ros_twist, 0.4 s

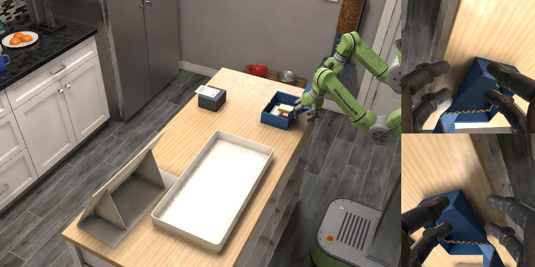R 420 -147 1036, 30 17 -94, -90 38 -22, 40, tips 18 -28 147, 18 28 147, -18 28 147, -18 -28 147. L 420 149 1035, 28 -17 -94, 91 36 21, 40, tips 19 28 146, 18 -28 146, -18 -28 146, -18 28 146. Base. Camera 95 1631 2133, 39 -66 -64, -87 -50 -1

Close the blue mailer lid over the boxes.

right_twist: {linear: {x: 0.069, y: 0.071, z: 0.018}, angular: {x: 0.08, y: 0.10, z: 0.03}}
right_gripper: {position: 0.041}
right_thumb: {thumb_x: 0.000, thumb_y: 0.000, thumb_z: 0.000}
right_index: {index_x: 0.000, index_y: 0.000, index_z: 0.000}
right_middle: {middle_x: 0.000, middle_y: 0.000, middle_z: 0.000}
right_ring: {ring_x: 0.000, ring_y: 0.000, ring_z: 0.000}
left_twist: {linear: {x: 0.064, y: -0.072, z: 0.018}, angular: {x: -0.06, y: 0.06, z: -0.01}}
left_gripper: {position: 0.040}
left_thumb: {thumb_x: 0.000, thumb_y: 0.000, thumb_z: 0.000}
left_index: {index_x: 0.000, index_y: 0.000, index_z: 0.000}
left_middle: {middle_x: 0.000, middle_y: 0.000, middle_z: 0.000}
left_ring: {ring_x: 0.000, ring_y: 0.000, ring_z: 0.000}
cmd_vel: {linear: {x: 0.000, y: 0.000}, angular: {z: 0.000}}
